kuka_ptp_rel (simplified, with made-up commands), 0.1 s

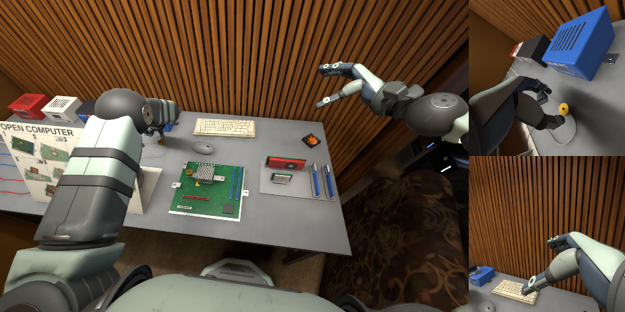R joints 143 68 49 120 12 3 -15, 529 -149 398, 26 82 -50, 94 -8 34, 81, tips 13 -10 103, 18 89 104, 3 90 105, -11 90 102. L joints 107 6 -2 65 37 -20 46, 610 404 59, 1 4 -100, -31 -95 -4, 47, tips 13 -9 104, 20 -69 105, 5 -69 105, -8 -34 55. Torso joints 727. Base. Head 7 54. Camera 127 8 650, 58 7 -81, 12 -99 0

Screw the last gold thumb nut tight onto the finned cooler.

L: PTP_REL {A1 -0.49, A2 0.03, A3 0.00, A4 -0.38, A5 -0.07, A6 0.08, A7 0.07}
L: GRIP(40.8)
L: SET_thumb({thumb_x 0.0, thumb_y -3.1, thumb_z 0.0})
L: SET_index({index_x -0.1, index_y 3.2, index_z -0.6})
L: SET_middle({middle_x 0.0, middle_y 2.6, middle_z 0.0})
